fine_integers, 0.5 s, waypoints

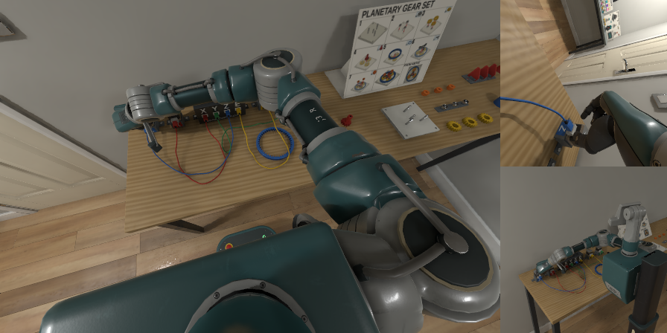R 579 252 88, 57 1 -82, 1 100 2, 15, tips 15 26 124, 15 68 125, 7 44 69, -10 40 61, -22 40 55. Base. Camera 113 -17 563, 40 -11 -91, -27 -96 0
57933,25156,8841,226,25311,248,1533,1545,2560,12393,1526,6800,12511,678,4385,6920,-976,4027,6116,-2151,3978,5518,0,0,0

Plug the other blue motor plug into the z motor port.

53491,15254,12112,-624,25355,451,1466,1536,2579,12392,1498,6728,12511,620,4340,7369,-972,4016,6525,-2128,3933,5975,-3,-5,2
